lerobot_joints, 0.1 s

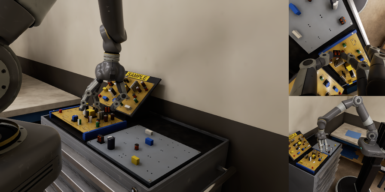R joints 20 35 28 100 -32 59 -117, 607 26 103, -4 6 -100, -42 90 7, 20, tips 0 -23 175, 30 94 176, 0 21 178, -30 96 176. Torso joints 899. Base. Camera -177 -329 378, 93 25 -26, 27 -96 5
{"j1.pos": 20.1, "j2.pos": 35.4, "j3.pos": 27.5, "j4.pos": 100.3, "j5.pos": -31.5, "j6.pos": 58.9, "j7.pos": -117.2, "grip.pos": 13, "thumb_x.pos": 0.0, "thumb_y.pos": -22.7, "thumb_z.pos": 175.4, "index_x.pos": 30.3, "index_y.pos": 94.0, "index_z.pos": 175.9, "middle_x.pos": 0.0, "middle_y.pos": 20.9, "middle_z.pos": 177.7, "ring_x.pos": -30.3, "ring_y.pos": 95.8, "ring_z.pos": 175.8, "t1.pos": 898.7, "forward.pos": 0.0, "left.pos": 0.0, "turn_left.pos": 0.0}

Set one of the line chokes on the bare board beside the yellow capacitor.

{"j1.pos": 15.0, "j2.pos": 41.2, "j3.pos": 28.6, "j4.pos": 90.8, "j5.pos": -35.8, "j6.pos": 64.2, "j7.pos": -123.3, "grip.pos": 4, "thumb_x.pos": 0.0, "thumb_y.pos": -10.4, "thumb_z.pos": 171.7, "index_x.pos": 30.3, "index_y.pos": 94.1, "index_z.pos": 175.8, "middle_x.pos": 0.0, "middle_y.pos": 2.7, "middle_z.pos": 171.3, "ring_x.pos": -30.3, "ring_y.pos": 95.6, "ring_z.pos": 175.9, "t1.pos": 898.7, "forward.pos": 0.0, "left.pos": 0.0, "turn_left.pos": 0.0}
